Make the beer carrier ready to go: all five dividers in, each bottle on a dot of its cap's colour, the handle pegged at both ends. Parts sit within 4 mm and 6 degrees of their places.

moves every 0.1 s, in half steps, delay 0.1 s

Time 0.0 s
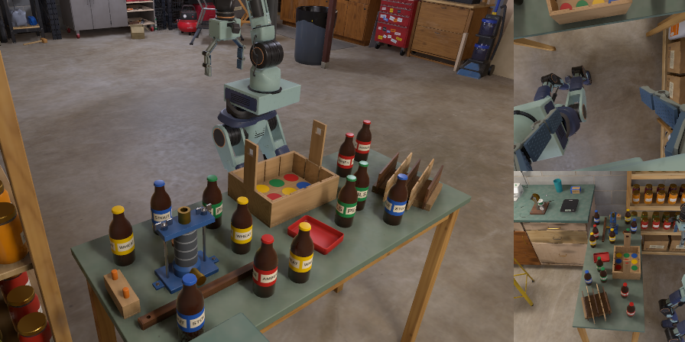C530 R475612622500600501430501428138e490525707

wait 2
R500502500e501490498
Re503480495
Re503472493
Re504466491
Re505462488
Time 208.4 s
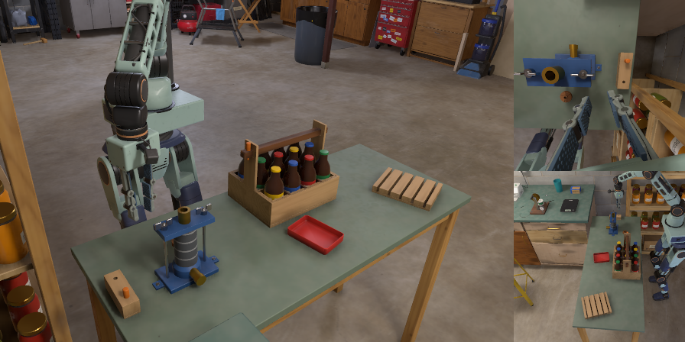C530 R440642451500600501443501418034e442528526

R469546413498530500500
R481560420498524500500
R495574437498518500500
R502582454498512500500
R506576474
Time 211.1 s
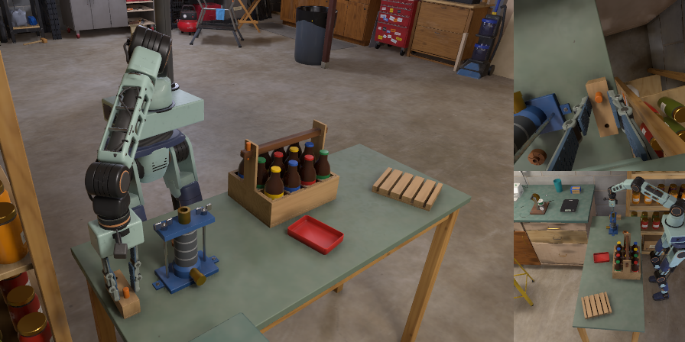C530 R434680426500600500422500438032e441565501

hold
hold
hold
R500496500
R500476500
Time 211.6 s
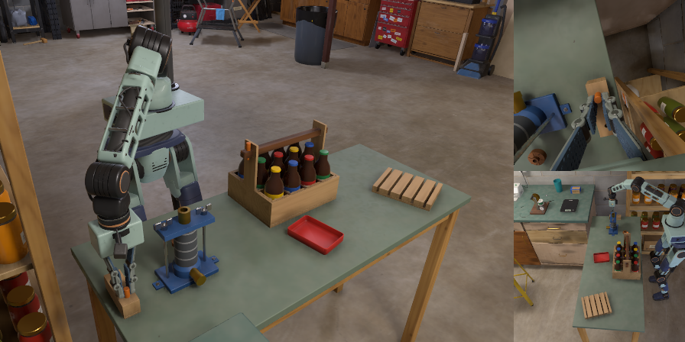C530 R434680426500600500422500438012e441565501

R502452500
R510432498
R520422497500504502500
R545424500500508502500
R571434504500510500500
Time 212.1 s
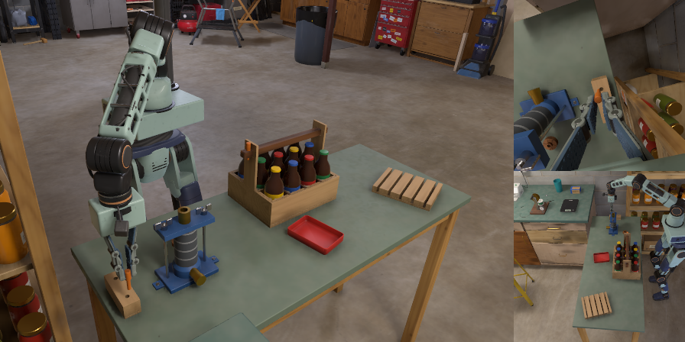C530 R437664425499600500420499439012e442557504

R588446516500514500500
R591458530502516500500
R591468544502518500500
R589474553500520500500
R584476560500520498500e549464552
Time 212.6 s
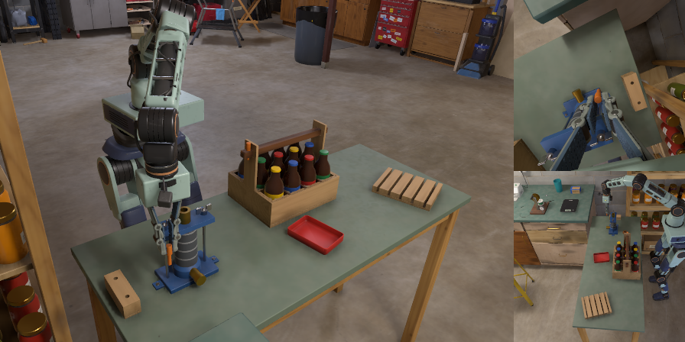C530 R461651433500600500412499452012e453549513

R580478567500522498500
R579480572502524500500
R577480574502524500500
R571480576502524500500
R570478578500524500500
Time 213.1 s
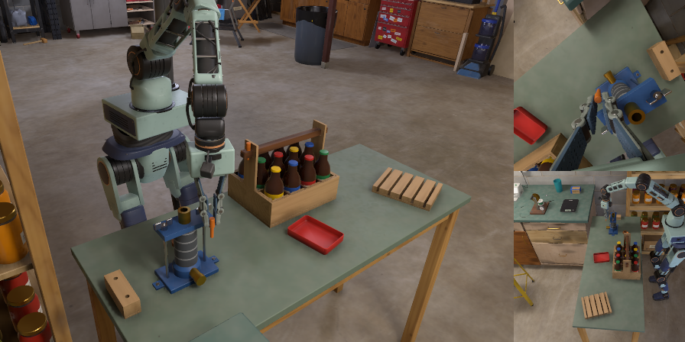C530 R481646450500600499405500470012e464539529

R568478580500526500500
R567478583500526500500
R565480583502526500500
R563480586502528500500e524482566
R561480584500528502500
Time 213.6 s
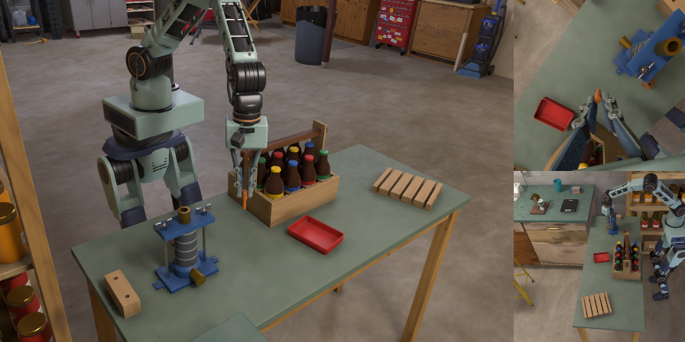C530 R501639475500600498400500497012e471530547

R562478586500528502500
R559478585500526500500
R558480587502526500500
R558480589502528500500
R558480589500528500500
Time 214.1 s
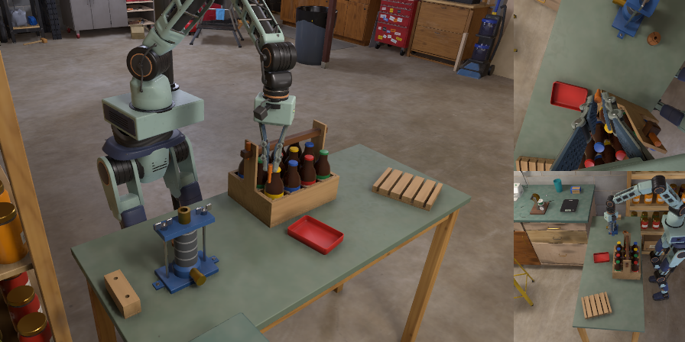C530 R517634499499600498403500523012e474526565

R558478589500528500500
R554480588500526500500
R554480590500526500500
R554480588500526500500e509502553
R554480590502524500500e510506551
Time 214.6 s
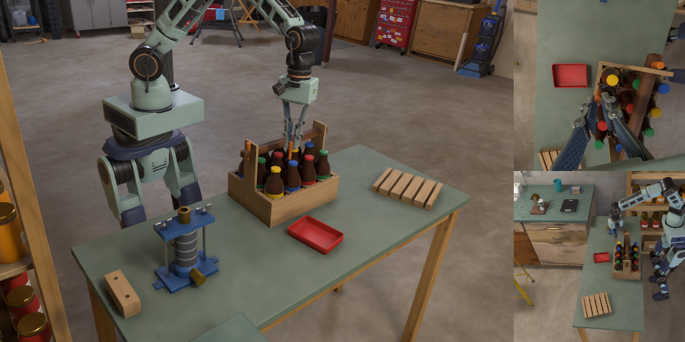C530 R532628523499600497412500547012e475524580

R552480590502524500500
R552480590500524500500
R552480590500522500500
R553480592502520501500
R551480593502520501500
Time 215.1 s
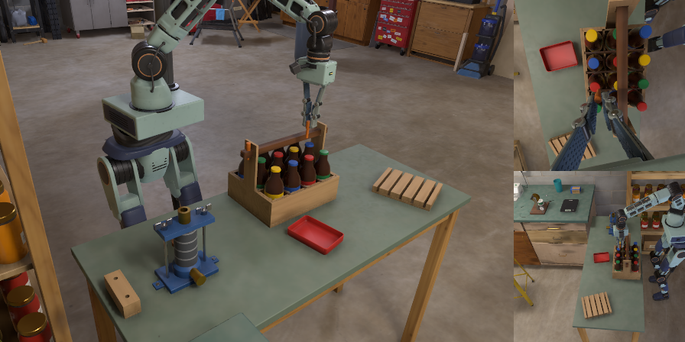C530 R545623546498600497423500564012e477525594

R551482593500520500500
R548484589500518500500
R542486581502514500500
R534492564502510500500
R522504542502506500500
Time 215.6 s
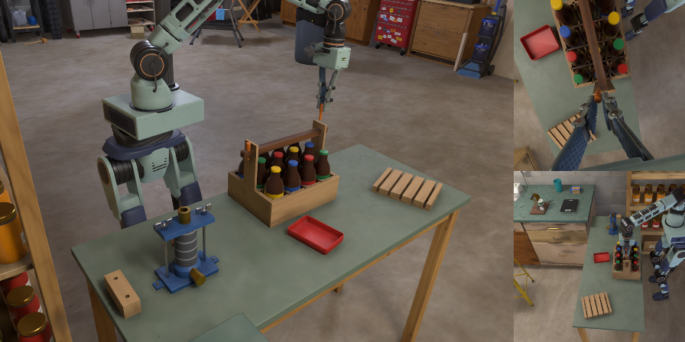C530 R559618572497600498436500577012e480531603

R513516522500504500500
R506512507
hold
R500500500501500498500
R500500500
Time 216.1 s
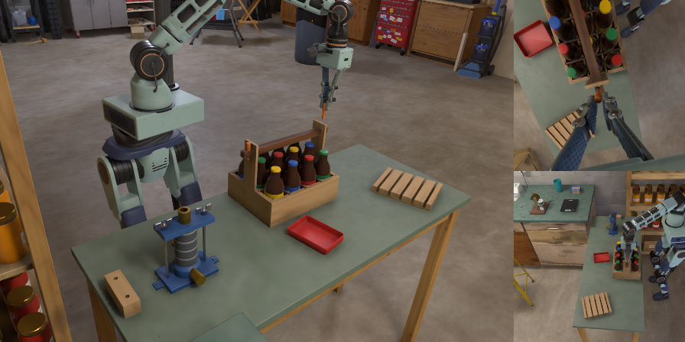C530 R562619577497600498438500578012e482533605

R500500500500500500500
R500502500
R500516498e506510509
R500530498498500500500e509512510
R500534500e508510506
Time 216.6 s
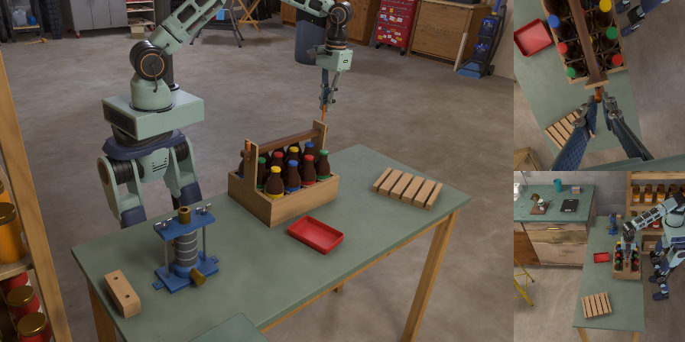C530 R562622576497600498438500578012e482534606

R500528500e505508505
R500524500
R500520500
R500520500502500500500
R500522498501500498500
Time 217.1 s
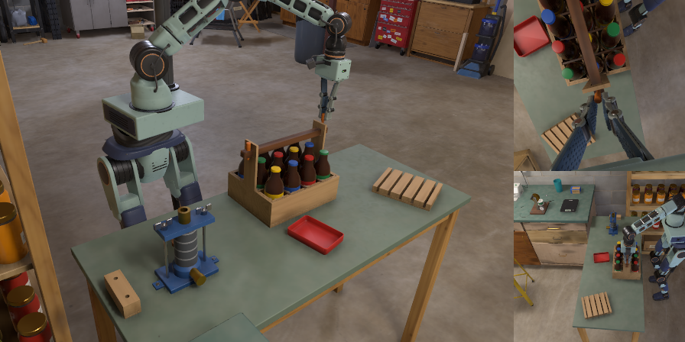C530 R562629577497600498438500578012e484536607

R499528496503500495500
R498528499
R498518499501500498500
R500506500
hold
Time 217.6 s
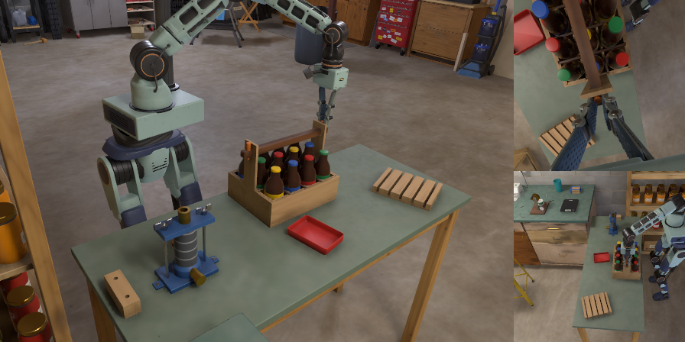C530 R561635576500600500438500578012e484536607

hold
R500500500500500500518
hold
hold
hold
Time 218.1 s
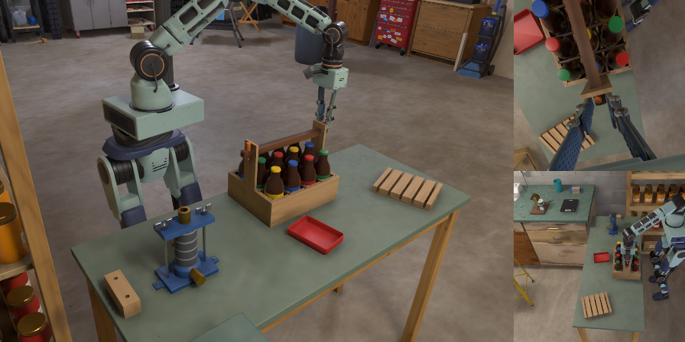C530 R562635576500600500438500578030e484536607

hold
hold
R500484500
R500464500
R500444500
R500432500
